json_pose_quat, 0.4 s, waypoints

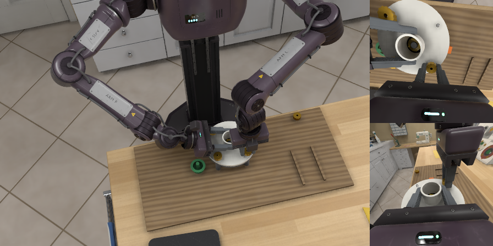R 469 1 112, 2 94 -34, 100 -3 0, 50. L 519 49 104, 0 0 -100, -2 100 0, 25. Base. Camera 1159 -160 1366, -53 2 -85, 17 98 -8
{"right": {"position": [0.469, 0.001, 0.112], "rotation": [0.401, -0.586, -0.571, -0.412], "gripper": 0.050}, "left": {"position": [0.519, 0.049, 0.104], "rotation": [0.001, -0.008, 1.000, -0.002], "gripper": 0.025}, "base": [0.000, 0.000, 0.000]}

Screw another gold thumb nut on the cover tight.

{"right": {"rotation": [0.400, -0.586, -0.571, -0.413], "gripper": 0.040}, "left": {"position": [0.519, 0.050, 0.104], "rotation": [0.000, 0.262, 0.965, -0.002], "gripper": 0.000}}
